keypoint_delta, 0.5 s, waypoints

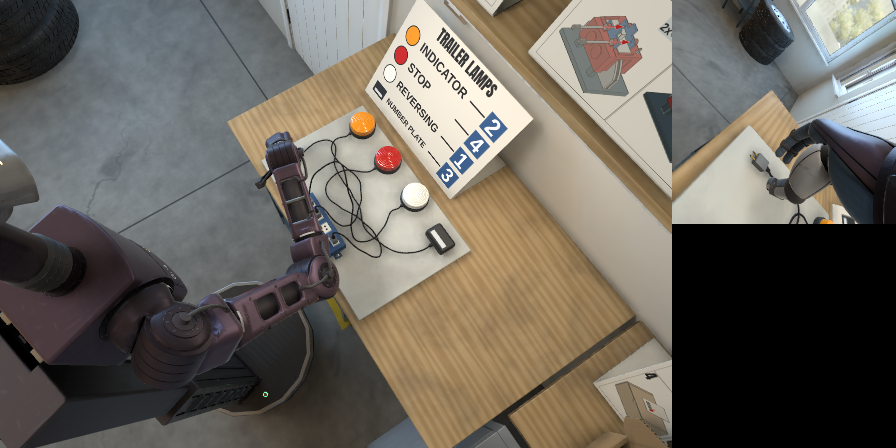R -167 959 513, 18 98 10, -51 0 86, 25, tips 12 20 104, 20 58 105, 5 58 105, -8 34 56, -18 33 50. Base. Camera 1056, -3 94 33, 100 4 0

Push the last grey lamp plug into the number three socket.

R546524558427504458427504458t500500500m500500500r500500500l500500499 B500500500
